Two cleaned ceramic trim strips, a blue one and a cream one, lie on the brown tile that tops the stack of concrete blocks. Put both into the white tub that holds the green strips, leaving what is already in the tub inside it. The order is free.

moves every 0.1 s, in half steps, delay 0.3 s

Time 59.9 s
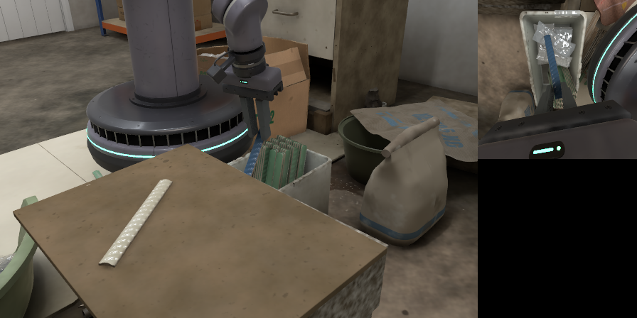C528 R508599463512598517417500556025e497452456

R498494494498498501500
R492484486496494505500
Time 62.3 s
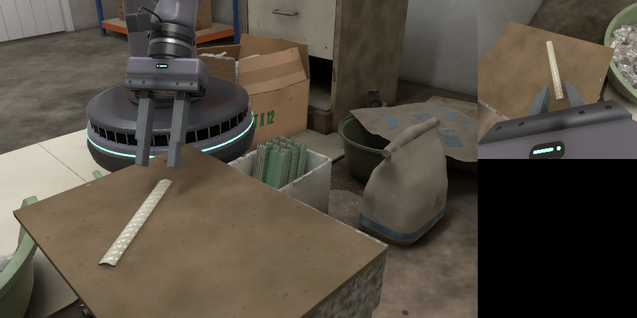C528 R468576390487582445403500523036e474440440

R500518497
R500526497
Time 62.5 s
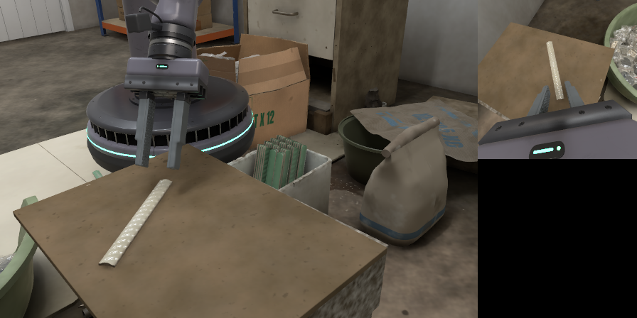C528 R468576390487582445403500523036e474441440

R500528497
R499526498
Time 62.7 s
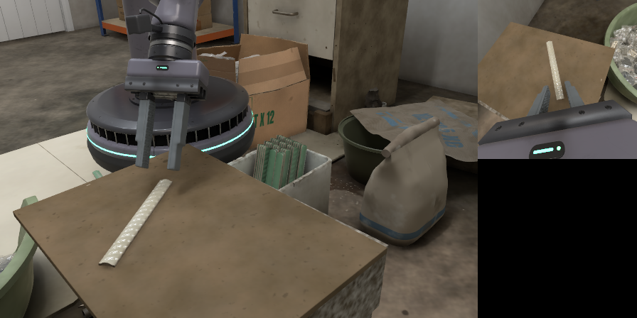C528 R468577390487582445403500523036e474441440

R499518498
R500508500
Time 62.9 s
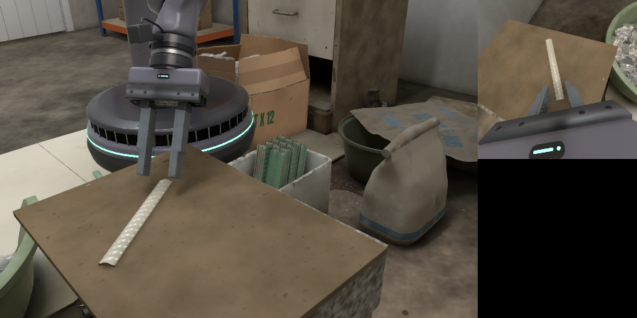C528 R468580390487582445403500523036e474445442

hold
R500500500
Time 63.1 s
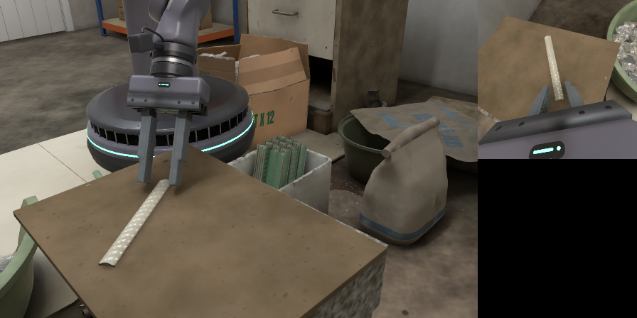C528 R468582389487582445403500523036e474448444

hold
hold
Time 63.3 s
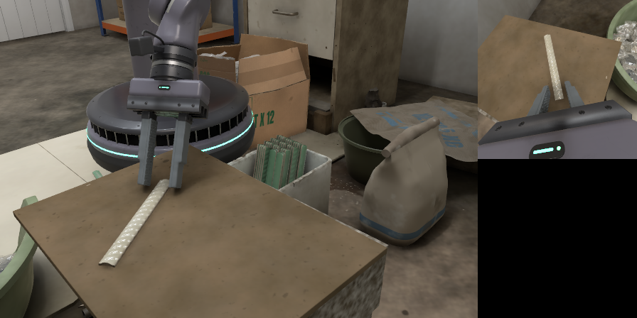C528 R468583389487582445403500523036e473449445

R500500500498500501464
hold
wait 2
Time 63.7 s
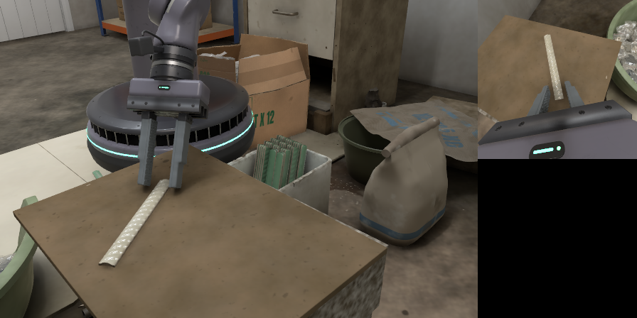C528 R468583389487582444403500523036e473449445

hold
hold
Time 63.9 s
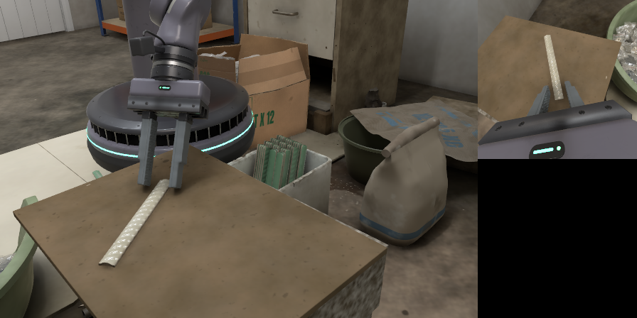C528 R468583389486582444403500523036e474450445

hold
hold
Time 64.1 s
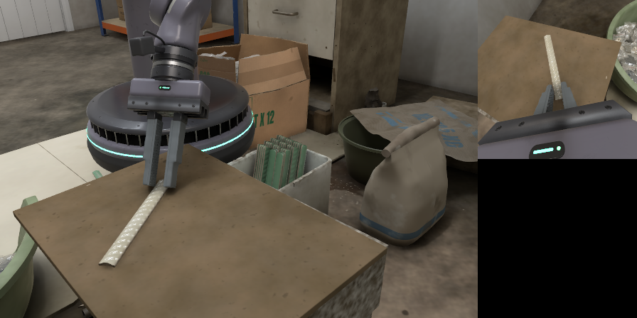C528 R468583389486582444403500523020e474450445

R501494502502500499500
R502480503503500498500
R507464515510502500500
R514450535517504502500
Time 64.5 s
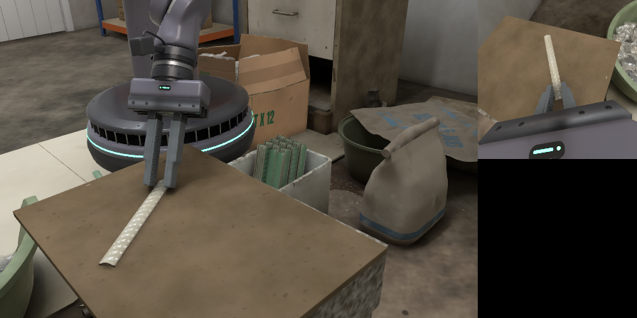C528 R468583390486582444403500523019e474450445

R525446559525504506500
R535450579530506510500
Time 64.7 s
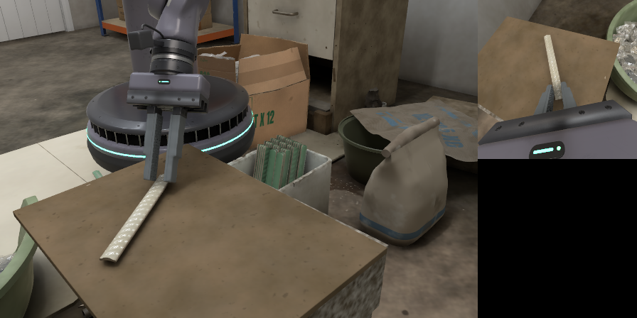C528 R468580390487583446403500523019e474447443

R544456593532508508500
R549460599532508506500
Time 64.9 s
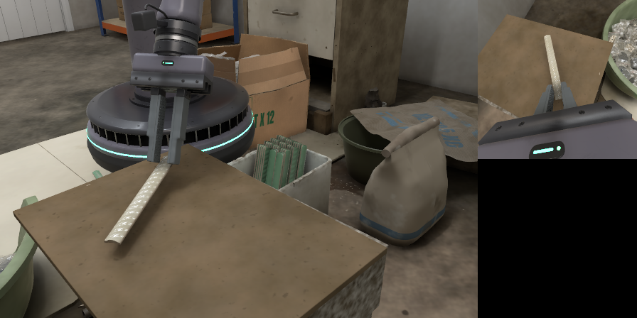C528 R470574395485586452403497525019e476439440

R550462601532510503500
R550464601533512500500
